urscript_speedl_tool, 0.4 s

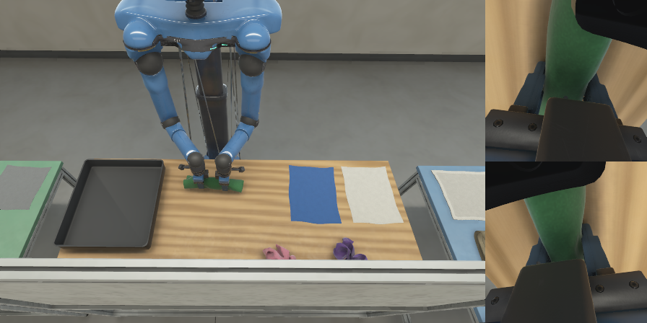R -208 1250 663, 0 100 0, -2 0 -100, 39. L -81 1252 657, 0 100 1, 3 -1 100, 51. Base. Camera 1278, 1 84 54, 100 -1 0

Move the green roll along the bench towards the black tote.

speedl(in_tool([-0.001, 0.000, 0.000, 0.00, 0.00, 0.00]), a=5) # right
rq_move(156) # right
speedl(in_tool([0.000, 0.001, 0.000, 0.00, 0.00, 0.01]), a=5) # left
rq_move(125) # left
set_base([0.000, 0.000, 0.000])
